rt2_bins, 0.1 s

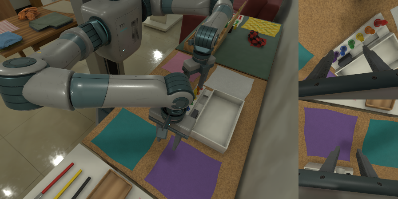R 589 -393 168, 0 0 -100, -100 -1 0, 50. L 549 -77 149, 1 -1 -100, 50 87 0, 86. Base. Camera 685 -657 711, -36 55 -76, 83 55 0

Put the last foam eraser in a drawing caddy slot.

0 128 128 128 128 128 128 156 122 135 129 127 128 114 83 128 128 128
